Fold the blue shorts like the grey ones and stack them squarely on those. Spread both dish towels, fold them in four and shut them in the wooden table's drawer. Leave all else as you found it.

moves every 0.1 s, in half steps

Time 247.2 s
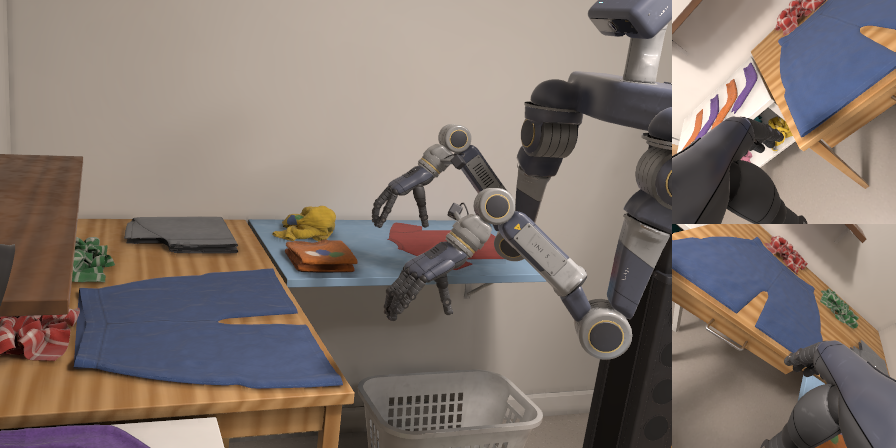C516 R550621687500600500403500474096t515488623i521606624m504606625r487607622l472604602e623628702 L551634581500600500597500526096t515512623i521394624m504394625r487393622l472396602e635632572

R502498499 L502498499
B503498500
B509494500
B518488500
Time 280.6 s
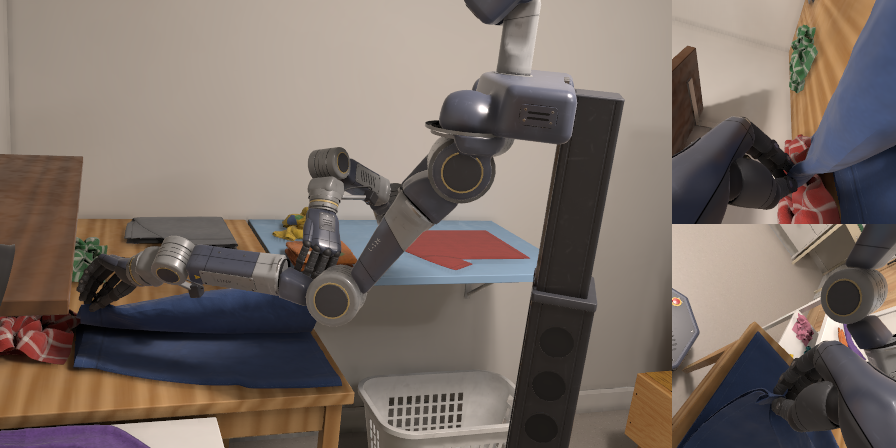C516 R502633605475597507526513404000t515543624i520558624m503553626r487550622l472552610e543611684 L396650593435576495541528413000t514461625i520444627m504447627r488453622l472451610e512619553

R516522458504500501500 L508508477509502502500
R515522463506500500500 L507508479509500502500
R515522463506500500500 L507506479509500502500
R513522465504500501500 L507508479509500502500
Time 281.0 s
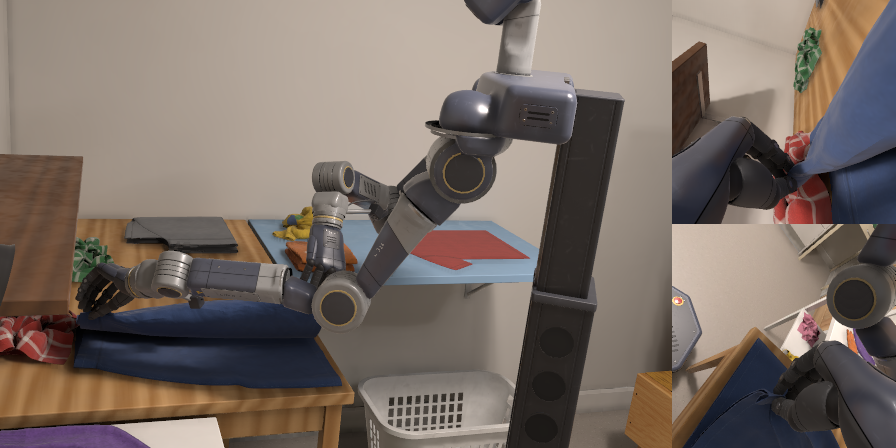C516 R504639597475596511526518405000t515543624i520558624m503553626r487550622l472552610e540612678 L397652589434575500540535415000t514461625i520444627m504447627r488453622l472451610e515621551

R514520467504502501500 L507508481509502502500
R513520470504502501500 L506508484509502502500
R511522470504500501500 L504508484509500502500
R512524474506500500500 L507510486508500500500
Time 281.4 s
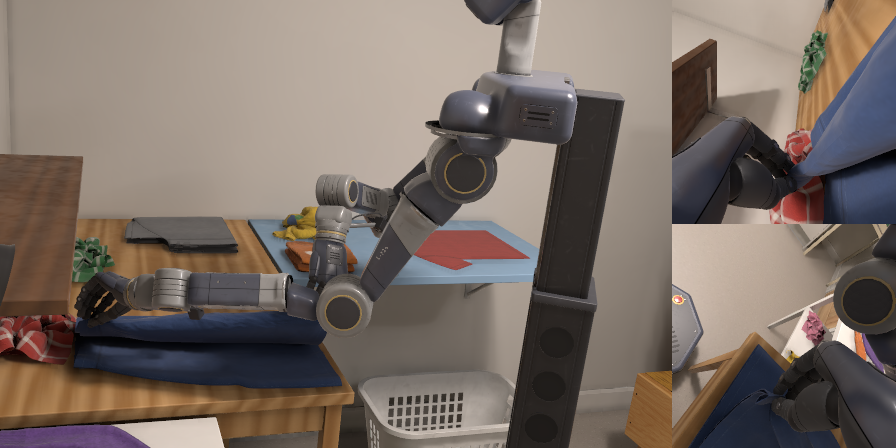C516 R506644590475596515525522406000t515543624i520558624m503553626r487550622l472552610e538613673 L398655585434575506538541417000t514461625i520444627m504447627r488453622l472451610e516622549

R510524477506500500500 L507510486508502500500
R509526479504500501500 L505508488509502502500
R509526481504500501500 L504510491509500502500
R510528485506500500500 L504512491509500502500
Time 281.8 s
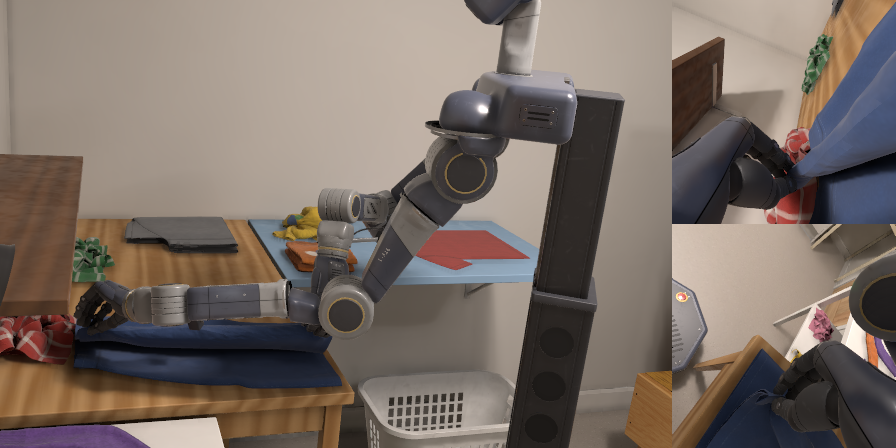C516 R508650586475595520525526407000t515543624i520558624m503553626r487550622l472552610e537613669 L399657583433574512537547420000t514461625i520444627m504447627r488453622l472451610e517622549

R509530487506500500500 L504510493509502502500
R505534488504500501500 L505512495509502502500
R504534491504500501500e498500492 L503514495509500502500
R505536495504500501500 L503514497509502502500
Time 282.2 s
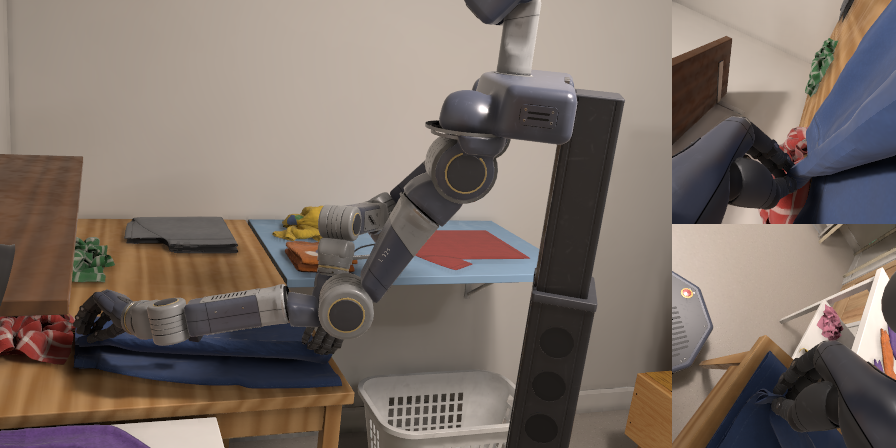C516 R508658583475594524525530408000t515543624i520558624m503553626r487550622l472552610e536614666 L399661581433572518536553423000t514461625i520444627m504447627r488453622l472451610e516622549

R503536497504500501500 L502512499507502502500
R504522499504500499500 L502506499504500501500
R504506501 L502500501
hold
hold
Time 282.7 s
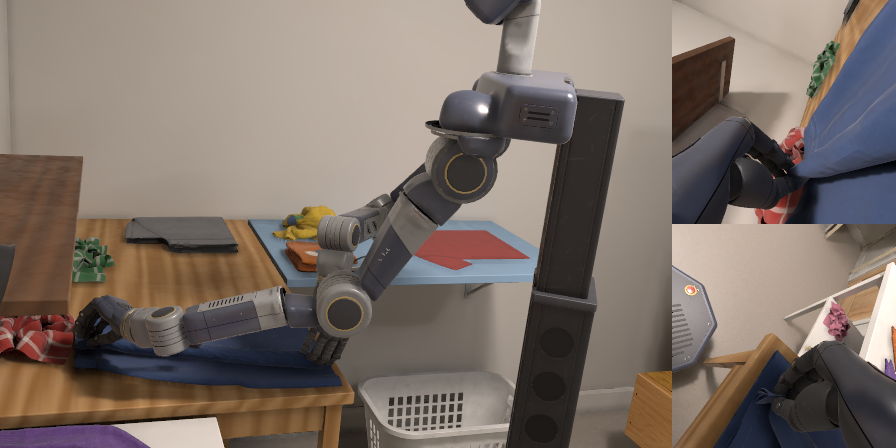C516 R508662583475593526525532409000t515543624i520558624m503553626r487550622l472552610e537614665 L399662581432571520535555424000t514461625i520444627m504447627r488453622l472451610e515621550

R502500501t504531483m502489494 L501498502t506465482
R503502503t503519490i500493497m501497497r500507501l499506501 L501500504t504477489i500514494m500504496r499493501l499494501
R503504503t501494499i501508500m501511499r500514501l499515501 Lt502503499i501494499m500489500r499481501l498484501
R503504503t500476500i501517501m500522499r500524500l500523500 Lt501522500i500481498m500479498r500473500l500473500
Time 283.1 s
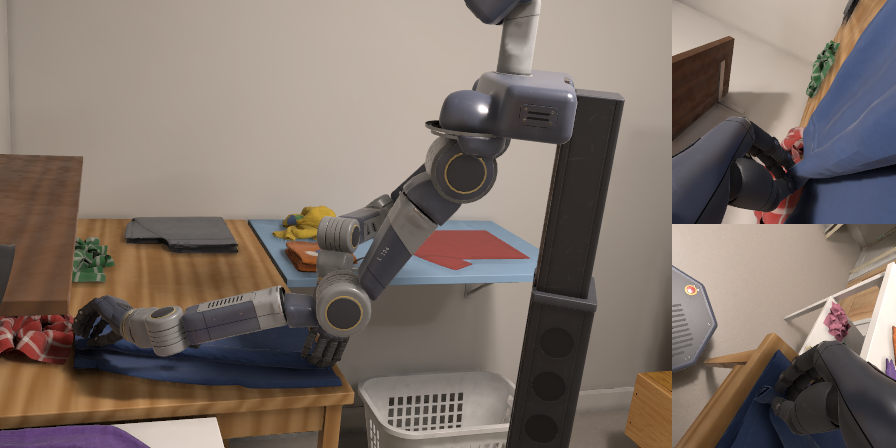C516 R508663584475593526525532409004t516542623i521562624m504559625r487560622l471562611e537614665 L399663582432571520535555424005t514461624i522441626m504441626r487440623l470440611e515621550

Rt499471501i500518501m500520499l501516499 Lt501525500i499480499
R500498500i500512501m500514500 Lt500521500i499483499m500487499r501489499
R500496500t500491500i500504500m500505500r500505500l501506499 L504498499t500507500i500494500m500494500r500495499l501494499
R502496499t500499500 L503496497t500501500l501497499
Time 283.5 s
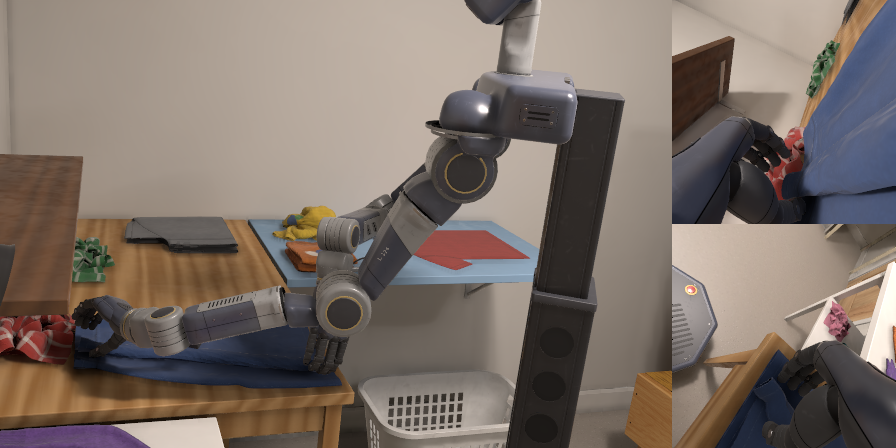C516 R508663584475593526525532409046t515516624i521577625m504577625r487576622l472577609e537614665 L399663581432571520535555424046t515484624i521422625m504424625r487424622l472422610e515621550

Li500501500
R502496501 L504496499t500499500
R502496501 L504496499
L504496499
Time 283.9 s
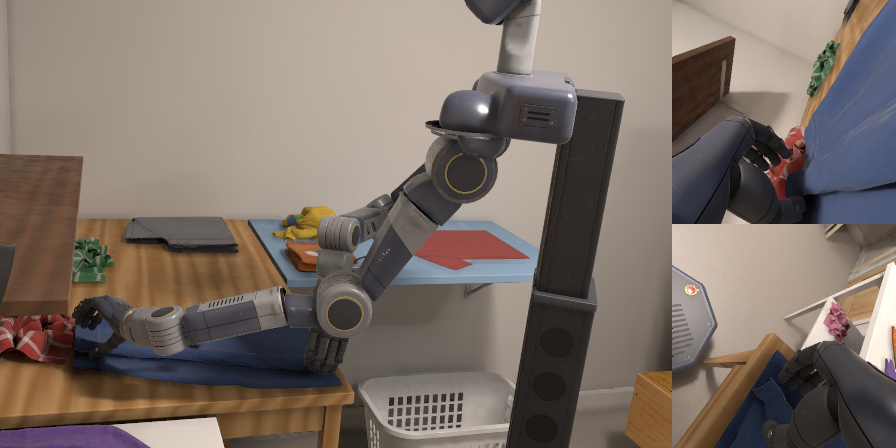C516 R508662583475593526525532409045t515517624i521577625m504577625r487577622l473579609e537614665 L399662581432571520535555424045t515483625i521423625m504423625r487423621l472421609e515621549

R502498499 L504496499
R502494499 L505492497
R505480495 L510480491
R506466490 L515466488
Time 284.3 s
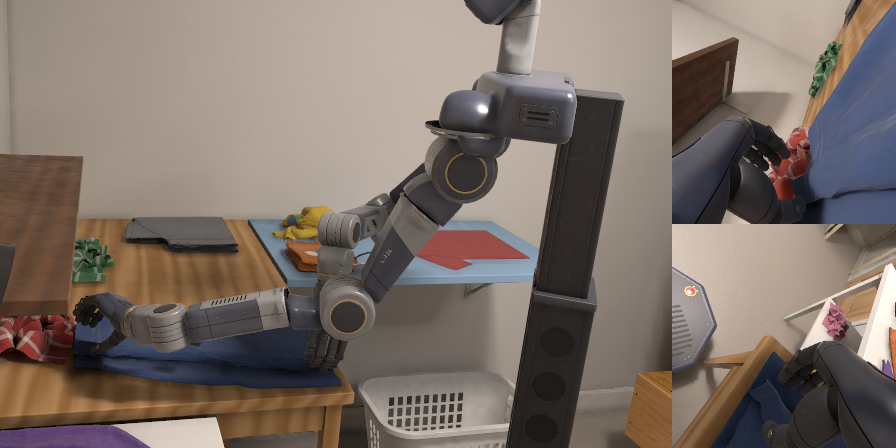C516 R509660582475593526525532409045t515517624i521577625m504577625r487577622l473579609e536614664 L400659579432571520535555424045t515483625i521423625m504423625r487423621l472421609e517622549

R506460490 L519460485
R506460490 L519458485
R506460490 L519460485
R504460491 L519460485
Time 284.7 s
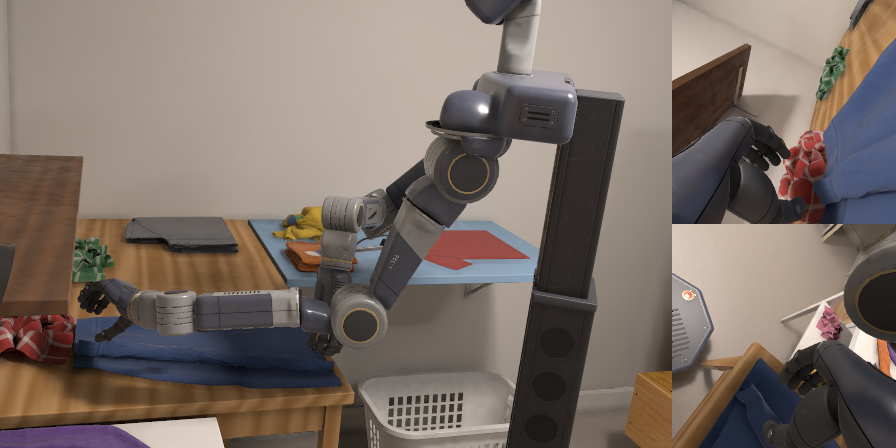C516 R509651580475593526525532409045t515517624i521577625m504577625r487577622l473579609e533611662 L404651575432571520536555424045t515483625i521423625m504423625r487423621l472421609e522625547

R506460490 L519462485
R504462493 L517464485
R505478495 L512476492
R504492499
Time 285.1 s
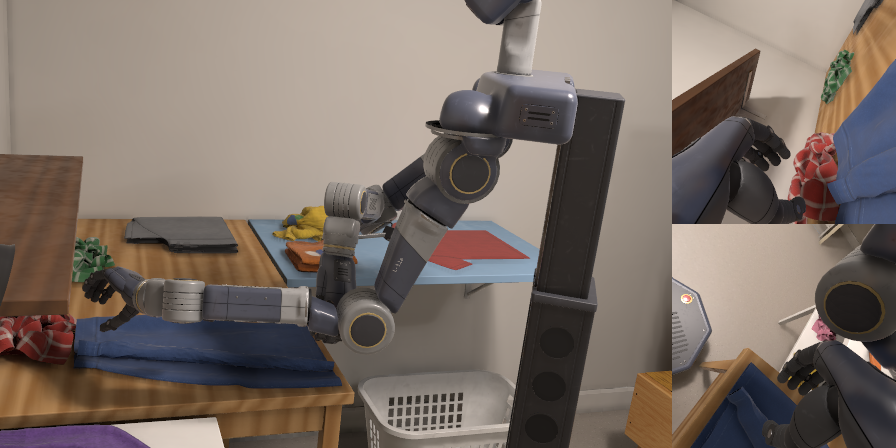C516 R510645578475593526525532409045t515517624i521577625m504577625r487577622l473579609e530608660 L407645573432571520535555424045t515483625i521423625m504423625r487423621l472421609e525626545

hold
hold
hold
hold
R481508515498500499500t500505500i500496500m500496500r500494500l500495500 L509502518492506492500t500495500i500505500m500505500r500505500l500505500
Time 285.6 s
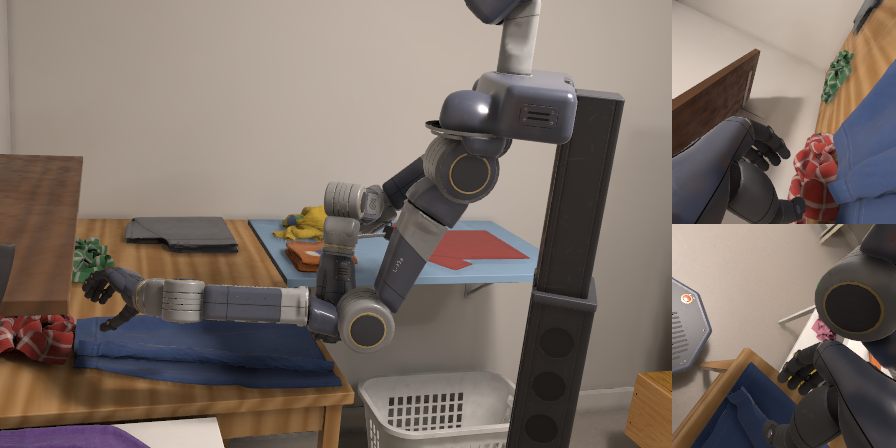C516 R510645578475593526525532409045t515517624i521577625m504577625r487577622l473579609e530608660 L407645573432571520535555424045t515483625i521423625m504423625r487423621l472421609e525626545

R460514529495502497500e505500526 L518506535483510484500
R453516533495502495500i500496500m500496500r500494500l500495500e503498528 L519508540478510481500t500495500m500505500r500505500l500505500
R453516533495500495500t500503500i500496500m500496500r500494500l500495500 L519510540478510481500t500495500i500504500m500505500r500505500l500505500
R455516533495500495500t500503500i500496500m500496500r500494500l500495500 L519510538478510481500t500496500i500504500m500505500r500505500l500505500
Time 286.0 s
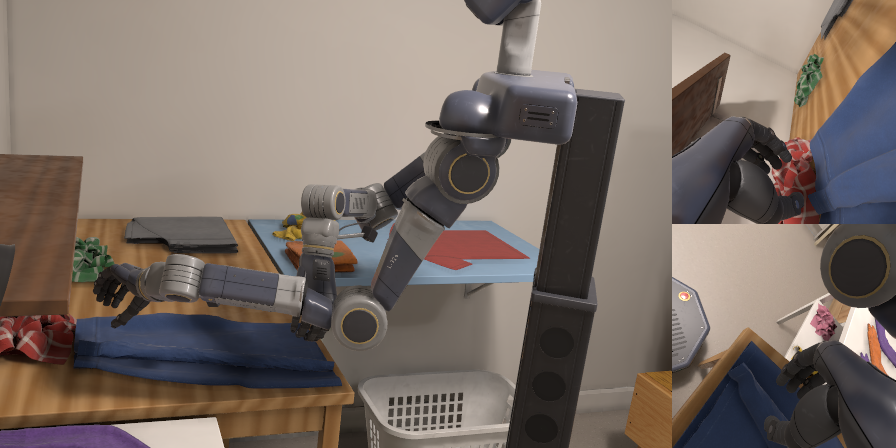C516 R501648584478595523525528407036t515522624i521572625m504573625r487571622l473574609e531608665 L410647580442580514536541416035t515478625i521428625m504428625r487428621l472426609e522625545

R456516530495502495500i500496500m500496500r500494500l500495500 L519510538478510481500t500495500i500504500m500505500r500505500l500505500
R456518530495502495500t500503500i500496500m500496500r500494500l500495500 L519510540478512481500t500495500i500504500m500505500r500505500l500505500
R455516533495500495500t500503500i500496500m500496500r500494500l500495500 L519510540480512480500t500495500i500504500m500505500r500505500l500505500
R455516533497500497500t500503500i500496500m500496500r500494500l500495500 L519510540480510480500t500495500i500504500m500505500r500505500l500505500
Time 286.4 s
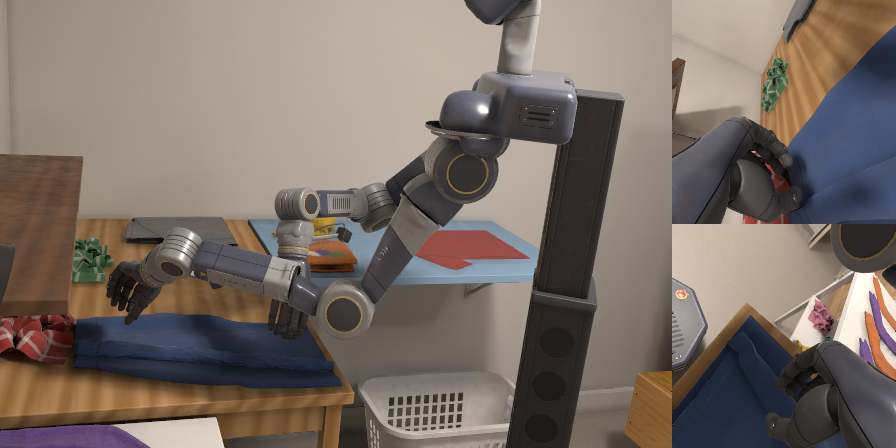C516 R490652591483597519525523406027t515525624i521567625m504567625r487562622l472566609e532608668 L415651589458591503532519407022t515472625i521434625m504436625r487435621l472433609e516622547

R456518530497502497500t500503500i500496500m500496500r500495499l500495500 L519512538481510482500t500495500i500505500m500505500r500505500l500505500
R471524524t500504500i500496500m500496500l500495500 L514522527487506489500t500495500i500505500m500505500r500505500l500505500
R486528516498500501500i500496500m500496500l500496500 L509532516t500495500i500505500m500505500r500505500l500505500
R491532513t500504500i500496500m500496500 L507536511t500496500i500505500
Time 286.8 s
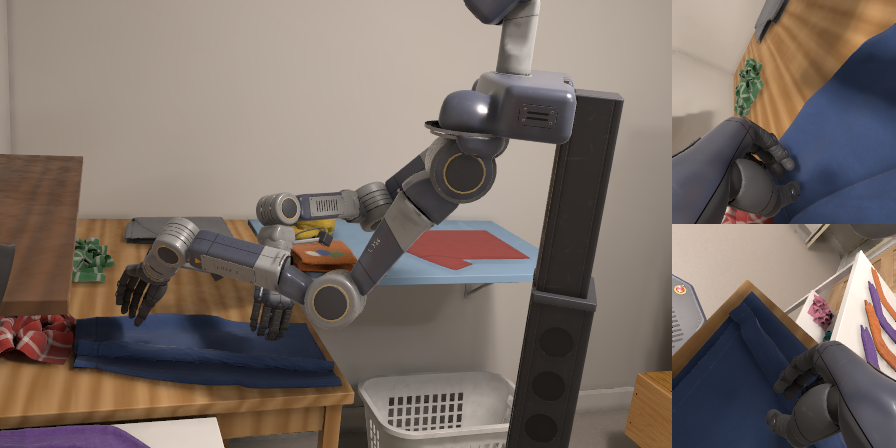C516 R483658597484597517525521405018t515529624i521562625m504562625r487557621l472560609e532608668 L417656595466594496529506405010t515466625i521440625m504442626r487442622l472440609e512619549

R491532513t500504500i500496500m500496500 L506538513t500496499i500502500
R491532513t499504500i500496500m500496500 L504538514t500490497i500505499m500503499
R492530510t499504500 L505536509t499499500i500501500m499500500
R501518496500500500500t500504500 L507522496i500501500m500499500
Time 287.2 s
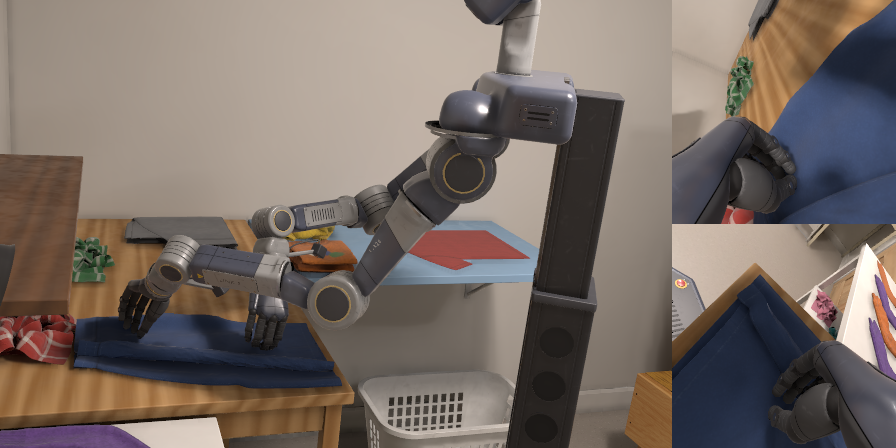C516 R480665599484597517525521405009t515534624i521557625m504557625r487557621l472559609e533610668 L418665597466594496529506405000t515458623i521444625m504445625r487443621l472442609e514620550

R511506478t500501500i500499500 L507504481
R514500469t501508497i500495498m500498499e491494488 L507496473
R516498469t500502500i500499500m500499500r500497500l500496500 L509498471
R514498469t501508498i500497499m500499500r500495500l500495500 L507498473
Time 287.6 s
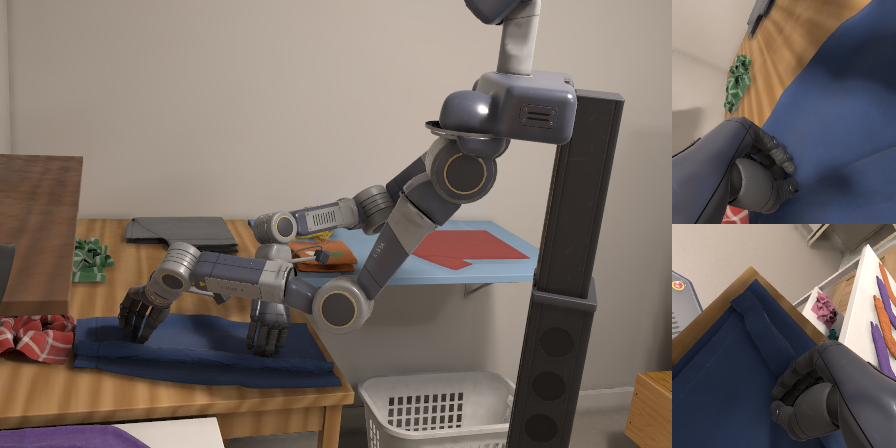C516 R482666593484597517525521405000t516539623i521554624m504556624r487556621l472558609e532609665 L419666592465594496529507405003t515462624i521444625m504443625r487443621l472442609e516622548

R513498472t501511496i500495498m500498499 L508498475
R513498472t499498502i500502501m500501501r500502500l500503500 L508500475
R513498470t499495502m500501501 L510500475
R513498472 L509498473
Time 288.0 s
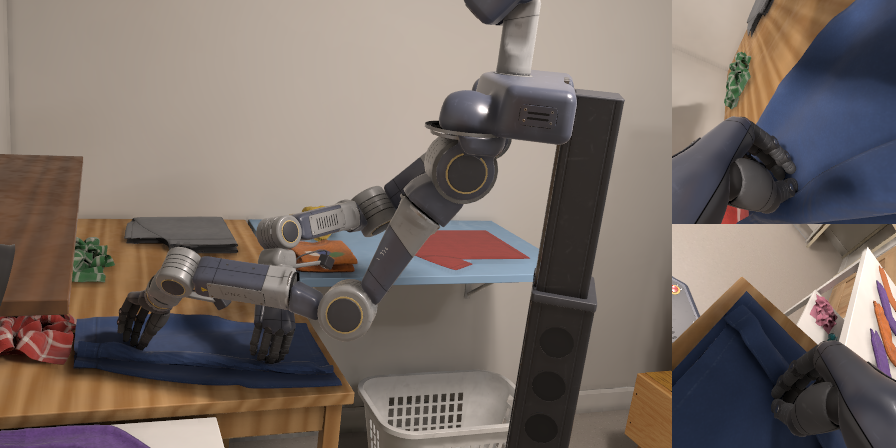C516 R485666587484597517525521406001t515540624i521555625m504556625r487555621l472558609e531609661 L421666586466594496529507405003t515462624i521444625m504443625r487443621l472442609e518623546

R515498471 L508496475
R515498471 L508498475
R513498472 L508500475
R513498472 L508500475
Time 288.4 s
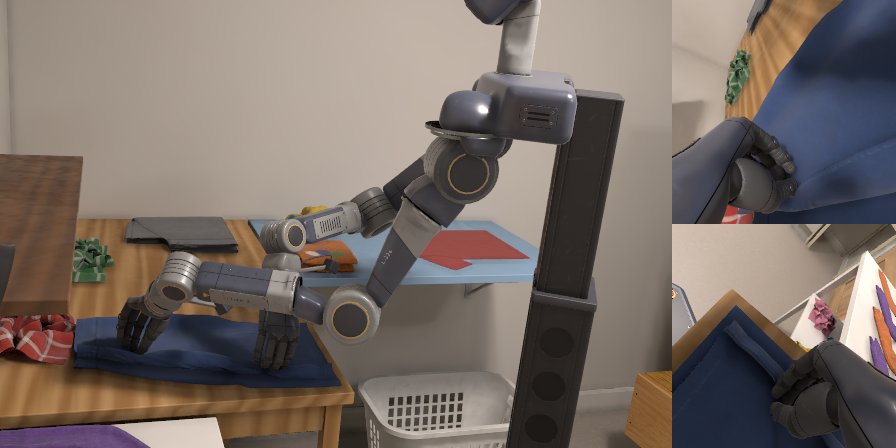C516 R487666580485597517525521406003t515538624i521556626m504556625r487556621l472559609e530609657 L422666580465594496529507405003t515462624i521444625m504443625r487443621l472442609e520624545

R515500471 L507498473
R520500474 L503498472
R523498479 L498498471
R526500481i500501500m500501500 L497498472
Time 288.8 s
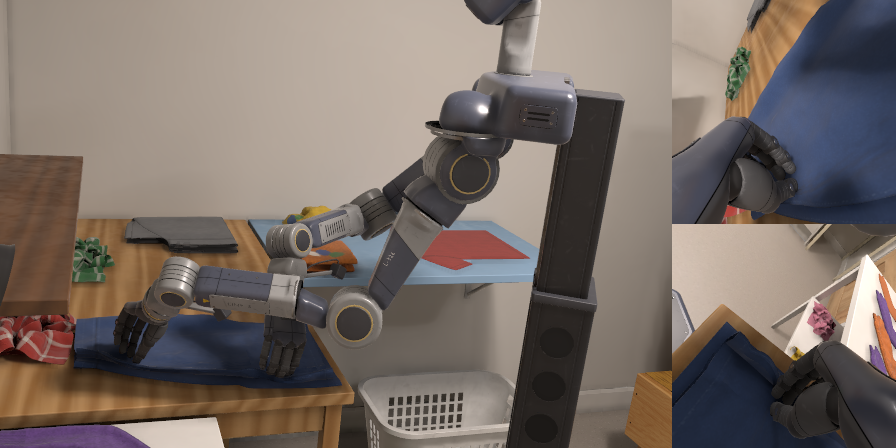C516 R491666574484597517525521405003t515538624i521556625m504556625r487556621l472559609e530609654 L422666574465594496529507405003t515462624i521444625m504443625r487443621l472442609e520624543

R526500481 L496498470
R526498481 L498496469
R526498481 L498498471
R526500481 L497498472
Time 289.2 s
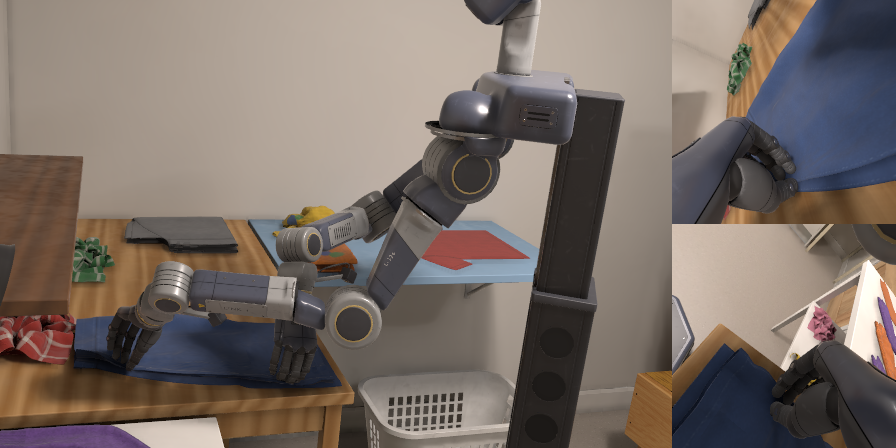C516 R496666569484597517525521405004t515538624i521556625m504556625r487556621l472559609e530610652 L421666567465594496529507405003t515462624i521444625m504443625r487443621l472442609e519623541

R526496481 L498494471
R524472487e491490498 L502472477
R521448494 L504448482
R520436499 L507436486e493492483
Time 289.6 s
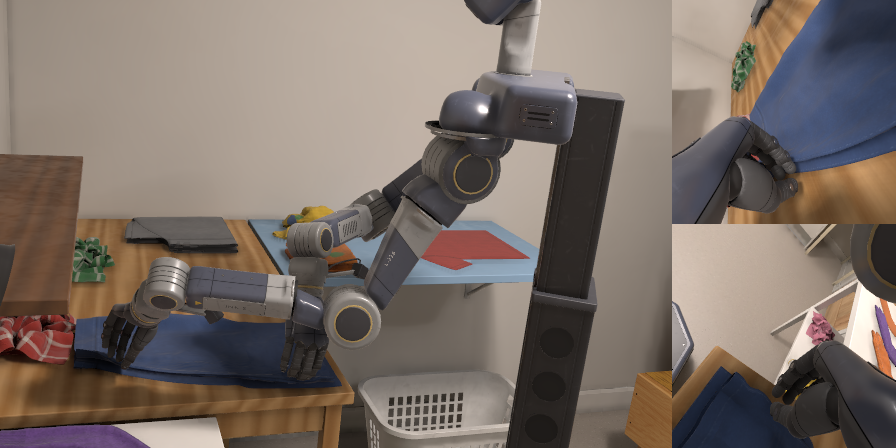C516 R501660566484597517525521405004t515538624i521556625m504557625r487556621l472559609e529609652 L420660561465594496529507405003t515462624i521444625m504443625r487443621l472442609e518622539

R520440499 L507440488
R512464499 L506464492
R504488501 L503488497
hold
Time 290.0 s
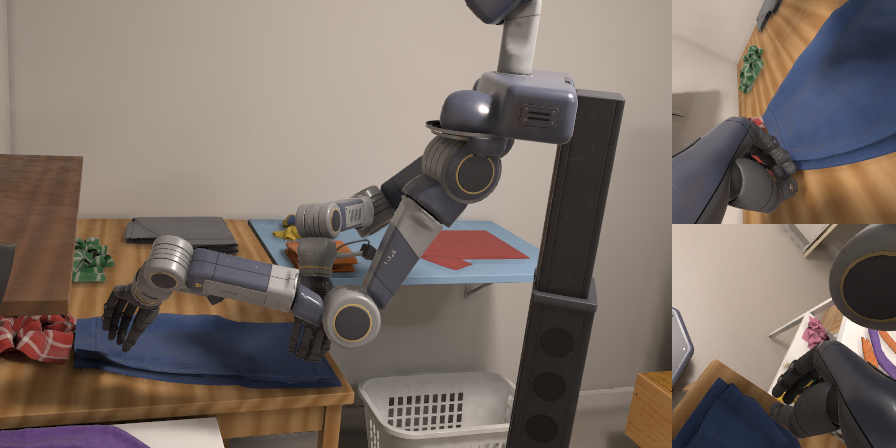C516 R503652566484597517525521405004t515538624i521556625m504557625r487556621l472559609e528607652 L421652559465594496529507405003t515462624i521444625m504443625r487443621l472442609e518622537

hold
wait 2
L503498503
L503498503
hold
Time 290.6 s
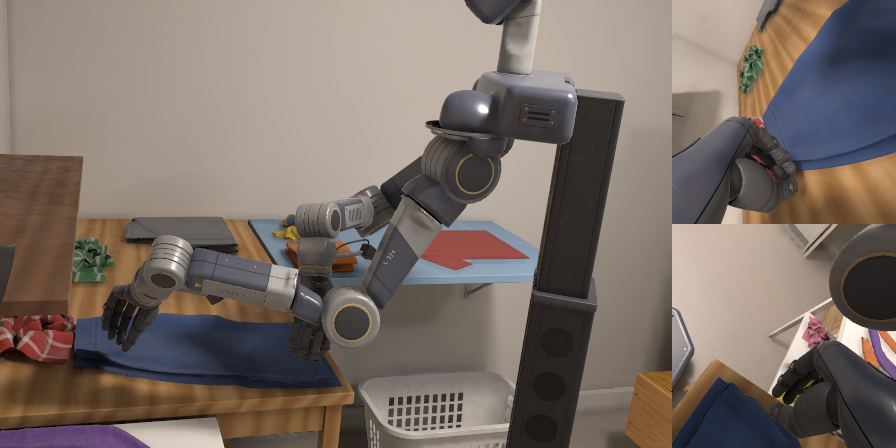C516 R503652566484597517525521405004t515538624i521556625m504557625r487556621l472559609e528607652 L421652560466594496529507405003t515462624i521444625m504443625r487443621l472442609e518621537

hold
B500499503
B499495513
B499490527
B499484540
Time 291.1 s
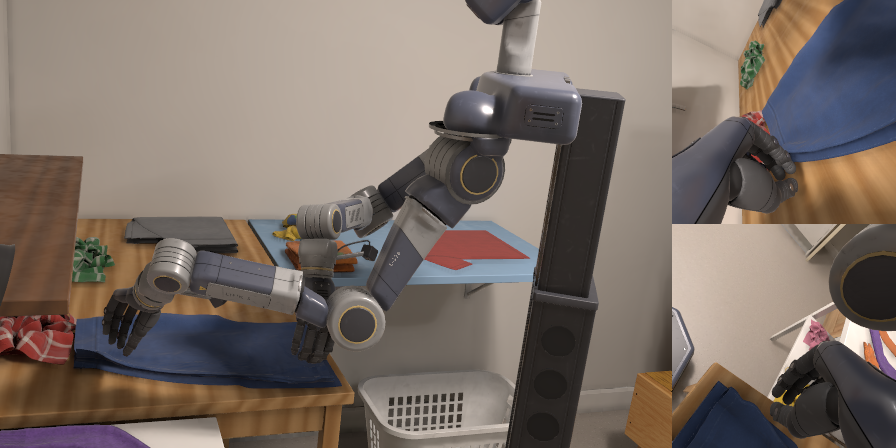C516 R504652565484597517528521406004t515538624i521556625m504557625r487556621l472559609e527607652 L423653556466594495532507405003t515462624i521444625m504443625r487443621l472442609e521622536

B498480551
R503498503 B498476561
B498474567
B498472571
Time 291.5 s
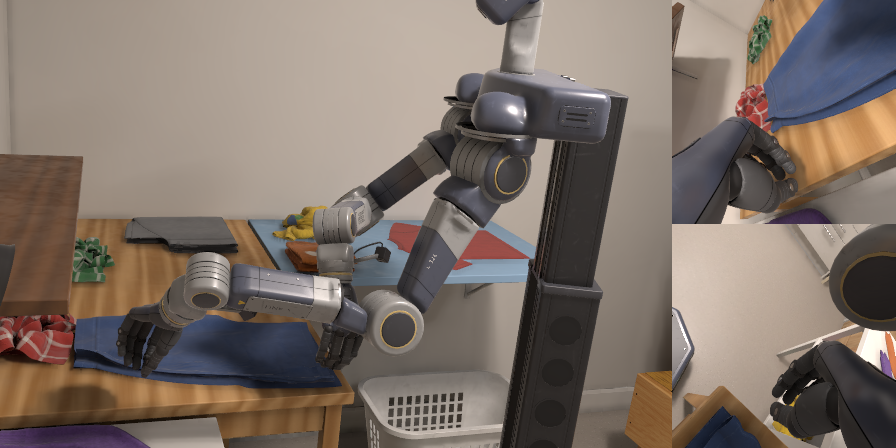C516 R516652559481597513545521413004t515538624i521556625m504557625r487556621l472559609e521607649 L437652535467594489549507413003t515462624i521444625m504443625r487443621l472442609e536622534

B498472572
B499473570
B499475565
B498478557
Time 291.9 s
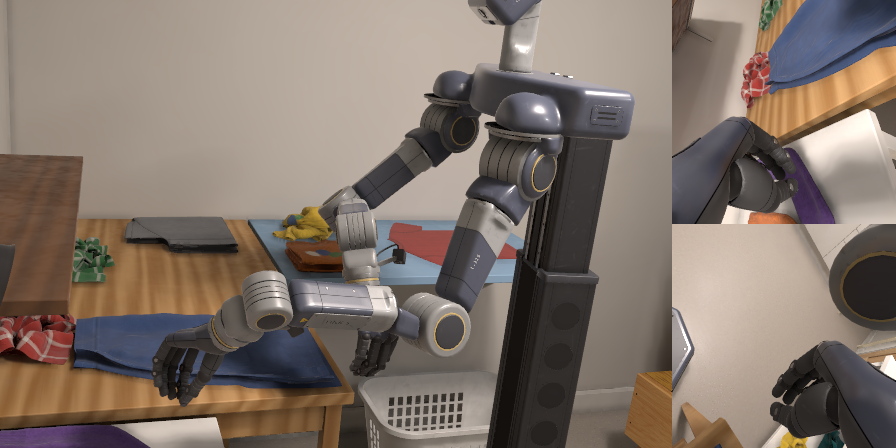C516 R528652556479597509563521425004t515538624i521556625m504557625r487556621l472559609e514607644 L457652515470594482567507426003t515462624i521444625m504443625r487443621l472442609e553621535

B498482548
B499487536
B499492522
B499496509
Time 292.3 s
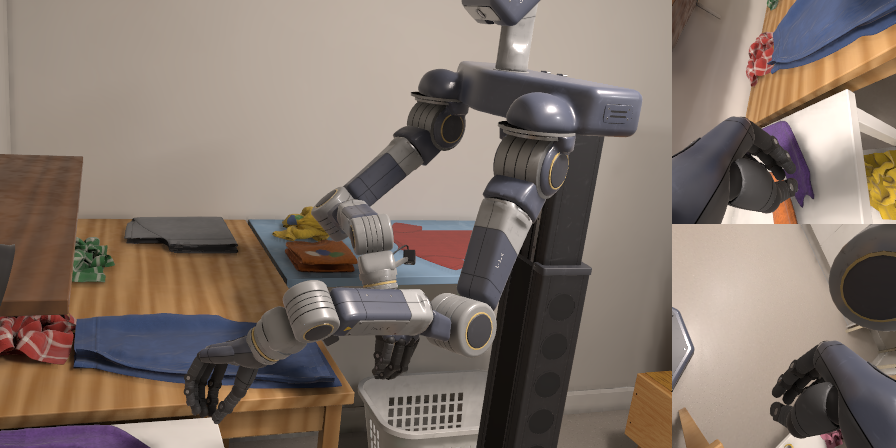C516 R536652555478597506571521433004t515538624i521556625m504557625r487556621l472559609e511607641 L469652506473594479575507434003t515462624i521444625m504443625r487443621l472442609e563621537

hold
hold
hold
hold
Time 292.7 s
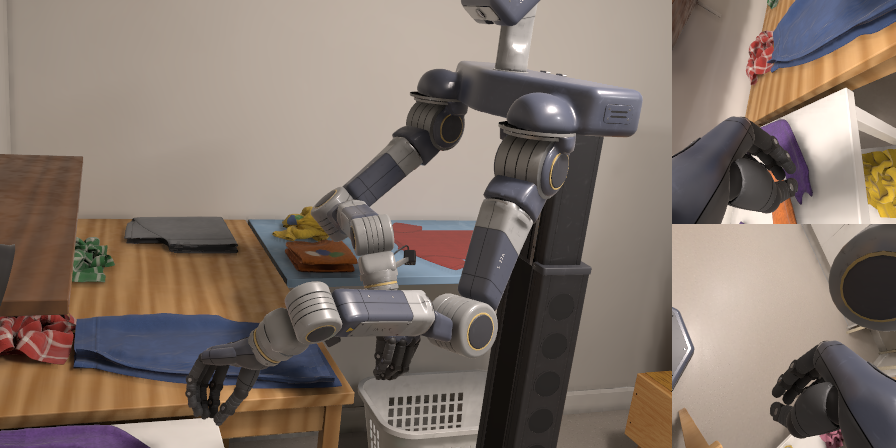C516 R536652554478597506571521433004t515538624i521556625m504557625r487556621l472559609e511607641 L469652506473594479575507434003t515462624i521444625m504443625r487443621l472442609e563621538

Re506506500
Re518518499
Re529526498
Re532526497
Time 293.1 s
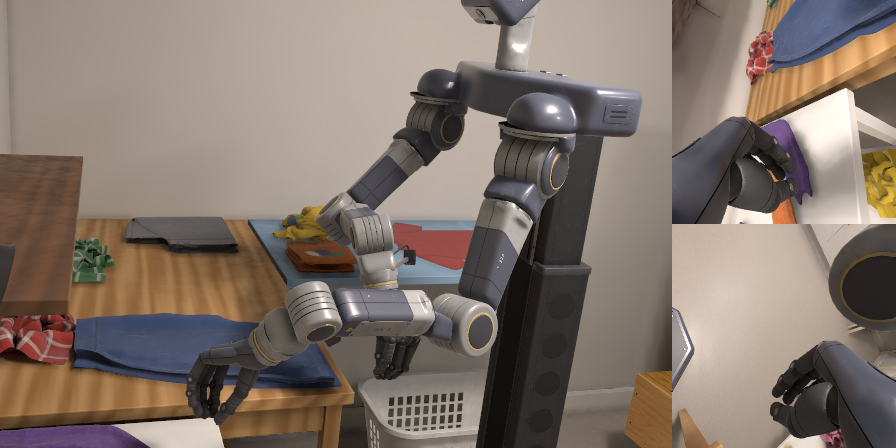C516 R536652555478597506571521433004t515538624i521556625m504557625r487556621l472559609e515610641 L469652506473594479575507434003t515462624i521444625m504443625r487443621l472442609e563622538

Rt500498500i500501500m500501500r500502500l501501500e532524497 Lt500501500i500499500r500499500l500499500
R493498514498508501500t500490500i500509500m500509500r500509500l500507500 L506498509502496499500t500510500i500491500m500491500r500491500l500492500
R484498533497520497500t500482501i500515500m500512500r500518500l500513500 L513496519504490499500t500518500i500484500m500485500r501487500l500486500
R477496544495528495500t500484500i500516500m500513500l500512500 L517496524504488499500i500484500m500485500l500487501
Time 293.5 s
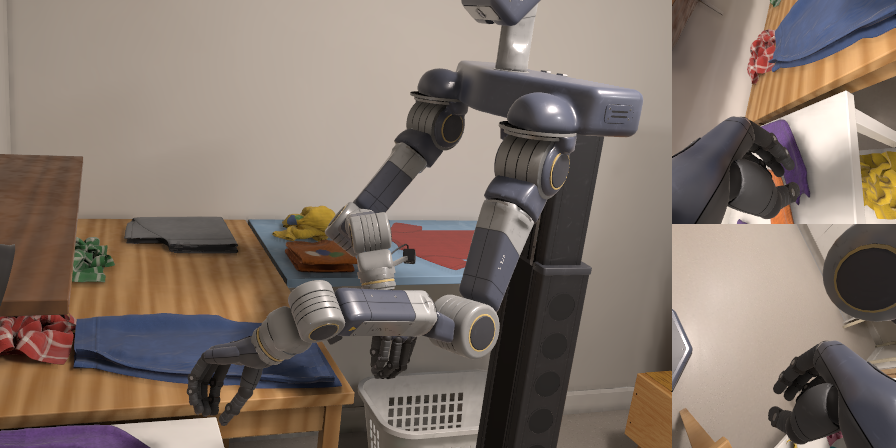C516 R535652556478597507568520430014t515532624i521561625m504561625r487562621l472563609e519616645 L470652507474594479577507436013t515467625i521439625m504439625r487439621l472437609e565623539

R476496548495530497500i500510500m500510500l501511500 L517496526503486497500m500490500r500490500l501489500
R478498547495530497500l500507500 L519496526503486497500r500493500
R477498546495530495500m500503500 L519496524506486498500
R477496544497532495500 L519496524506486498500
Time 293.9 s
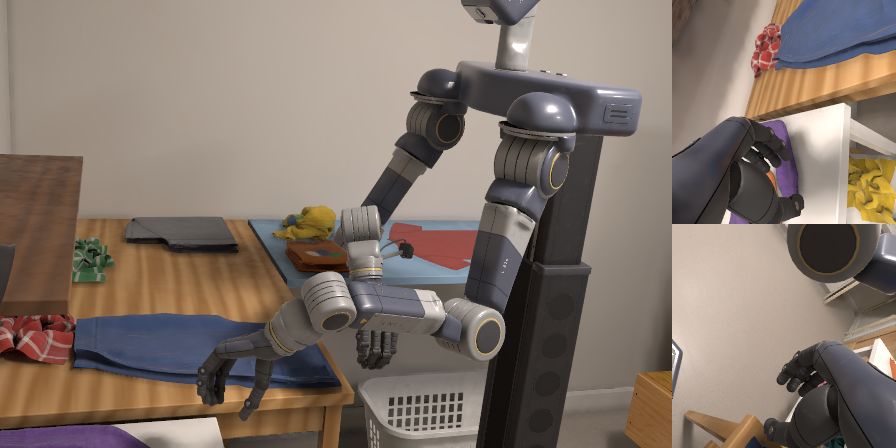C516 R529652568484599507548514414040t515519624i521574625m504574625r487575621l472577609e525623657 L475652513478595480584508446039t514480624i521426625m504426625r488426622l473423609e569626544

R477496546497530497500 L519496524505488497500
R475498546495530497500 L519498526505488497500
R475498546495530497500 L517498526503486497500
R477498546497530497500 L517496524504486499500
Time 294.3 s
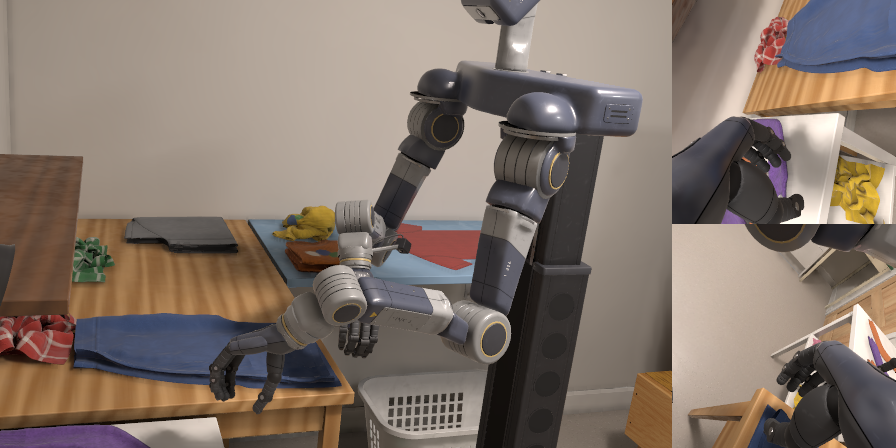C516 R523651577489599506527509404040t515519624i521574625m504574625r487575621l472577609e534629667 L479651518482597481589508455040t514480624i521426625m504426625r488425622l473423609e572629549

R477498546497530497500 L519496524506486498500
R477498546495530497500 L519496524505486497500
R477498546495530495500 L519496524503488497500
R478498547497530495500 L519498524504488499500
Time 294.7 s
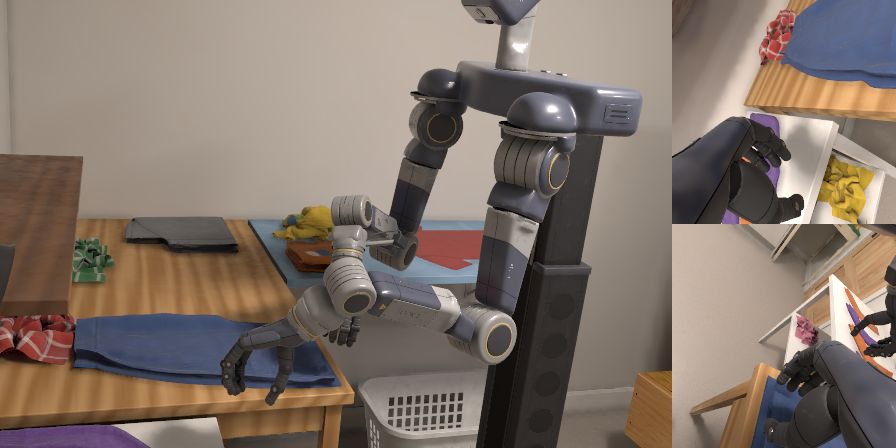C516 R518651587494600505504505400040t515519624i521574625m504574625r487575621l472577609e547632672 L483651523485597483593508465040t514480624i521426625m504426625r488425622l473423609e576631554

R476498548497530497500 L517498524506486498500
R477498546495530497500 L517496524505486497500
R477498544495530497500 L519496524505486497500
R477498546497528497500 L519496524506486498500
